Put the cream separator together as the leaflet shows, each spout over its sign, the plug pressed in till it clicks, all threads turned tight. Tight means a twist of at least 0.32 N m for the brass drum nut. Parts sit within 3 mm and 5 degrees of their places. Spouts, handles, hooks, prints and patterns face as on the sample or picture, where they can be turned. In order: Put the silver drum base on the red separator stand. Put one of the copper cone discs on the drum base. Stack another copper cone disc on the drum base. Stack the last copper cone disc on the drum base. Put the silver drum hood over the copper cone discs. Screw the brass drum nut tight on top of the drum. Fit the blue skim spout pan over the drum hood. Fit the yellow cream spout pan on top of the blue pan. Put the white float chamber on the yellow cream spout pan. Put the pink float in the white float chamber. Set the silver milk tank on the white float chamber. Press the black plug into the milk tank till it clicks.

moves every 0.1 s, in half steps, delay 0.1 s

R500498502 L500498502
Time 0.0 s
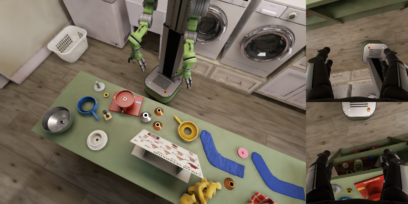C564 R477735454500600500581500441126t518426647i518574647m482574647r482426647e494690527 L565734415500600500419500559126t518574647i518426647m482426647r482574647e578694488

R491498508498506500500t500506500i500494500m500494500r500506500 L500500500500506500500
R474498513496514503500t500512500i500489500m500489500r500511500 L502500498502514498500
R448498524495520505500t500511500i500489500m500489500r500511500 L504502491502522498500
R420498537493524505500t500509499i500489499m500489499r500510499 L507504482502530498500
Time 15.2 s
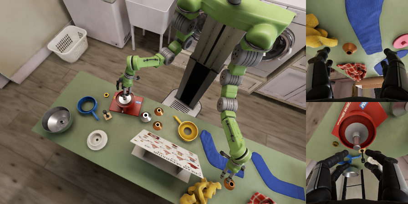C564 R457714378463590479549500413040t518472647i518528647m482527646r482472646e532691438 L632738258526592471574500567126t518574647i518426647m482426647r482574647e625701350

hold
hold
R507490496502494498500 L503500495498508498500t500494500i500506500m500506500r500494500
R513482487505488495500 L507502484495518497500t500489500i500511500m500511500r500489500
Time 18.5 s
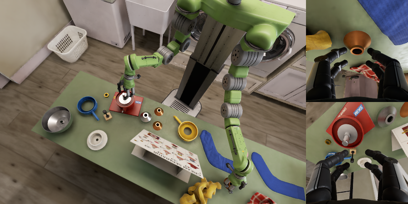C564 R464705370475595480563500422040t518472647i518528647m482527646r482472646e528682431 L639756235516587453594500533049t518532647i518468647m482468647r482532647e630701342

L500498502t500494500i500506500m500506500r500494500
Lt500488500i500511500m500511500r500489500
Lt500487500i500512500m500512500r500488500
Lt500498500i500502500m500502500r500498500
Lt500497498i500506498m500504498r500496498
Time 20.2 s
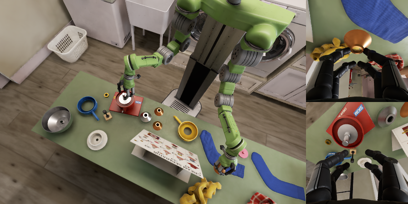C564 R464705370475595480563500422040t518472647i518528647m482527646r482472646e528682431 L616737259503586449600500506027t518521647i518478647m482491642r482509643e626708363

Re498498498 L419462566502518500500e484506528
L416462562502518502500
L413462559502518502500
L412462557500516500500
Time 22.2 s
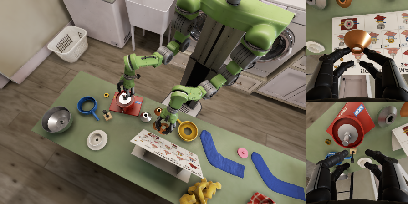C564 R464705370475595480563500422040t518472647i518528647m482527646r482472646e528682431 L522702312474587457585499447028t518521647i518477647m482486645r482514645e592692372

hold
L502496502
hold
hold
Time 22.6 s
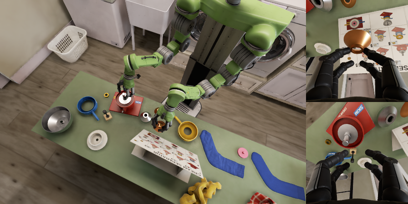C564 R464705370475595480563500422040t518472647i518528647m482527646r482472646e528682431 L518701314471587459581499441028t518521647i518477647m482485645r482515645e591691372

hold
hold
L504500499
hold
hold
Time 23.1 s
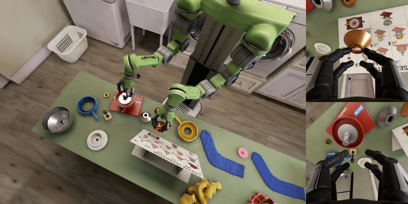C564 R464705370475595480563500422040t518472647i518528647m482527646r482472646e528682431 L518701314471587459581499441028t518521647i518477647m482485645r482515645e591691372

hold
B500498500
B499493502
B498487504
B497480506
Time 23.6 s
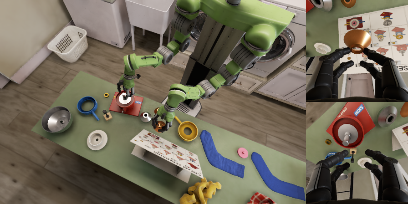C564 R464705370475595480563500423040t518472647i518528647m482527646r482472646e527682432 L518701314471587459581500441028t518521647i518477647m482485645r482515645e590691373

B496473508
B495466510
B495460511
L499498504 B494454513
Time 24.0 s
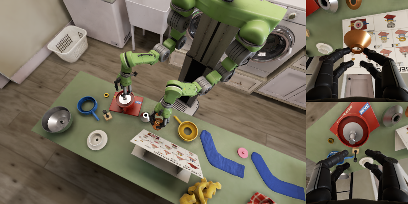C564 R458705374475595479565500424040t518472647i518528647m482527646r482472646e520682438 L514701320472587459582500443028t518521647i518477647m482485645r482515645e584691380

B493449515
B493445516
B493442517
B492439518
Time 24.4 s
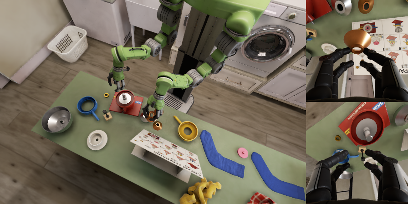C564 R446705384476595478568500427040t518472647i518528647m482527646r482472646e505682449 L504701331474587458584500446028t518521647i518477647m482485645r482515645e572691395

B491437518
B492436518
B492435519
B492435519
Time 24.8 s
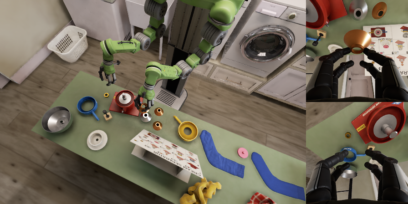C564 R430705394477595477572500430040t518472647i518528647m482527646r482472646e486682463 L491701345476587456587499451028t518521647i518477647m482485645r482515645e556691412

B492436519
B492438518
B492440518
B493443516
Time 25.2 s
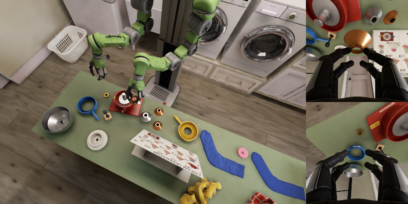C564 R414705404479595476576500435040t518472647i518528647m482527646r482472646e466682476 L477701358478587455590499456028t518521647i518477647m482485645r482515645e539691428

B493448515
B494453514
B494458513
B495463510
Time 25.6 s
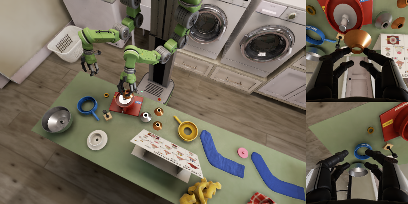C564 R399706412480595475579500438040t518472647i518528647m482527646r482472646e449682485 L465701369481587454592499460028t518521647i518477647m482485645r482515645e523691441

B495470508
B497477507
B498483505
B499490503
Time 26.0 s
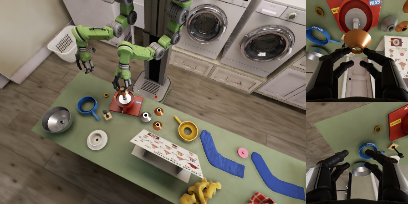C564 R391705416481595474580500440040t518472647i518528647m482527646r482472646e438682491 L458701375482587453593499463028t518521647i518477647m482485645r482515645e514691449

hold
hold
hold
hold
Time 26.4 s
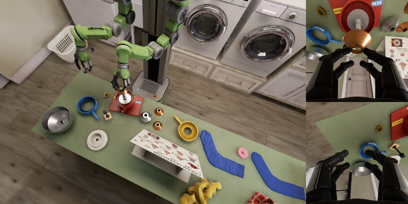C564 R390705416481595474580500441040t518472647i518528647m482527646r482472646e436682492 L457701375482587453593499463028t518521647i518477647m482485645r482515645e512691450

hold
hold
hold
hold
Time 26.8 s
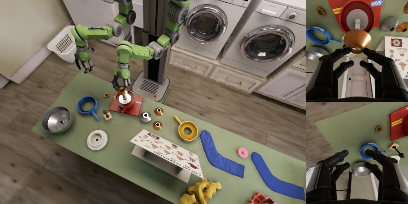C564 R390705416481595474580500441040t518472647i518528647m482527646r482472646e436682492 L457701375482587453593499463028t518521647i518477647m482485645r482515645e512691450

hold
L504518498500500502500
L506536496500500504500
L506548496500500506500
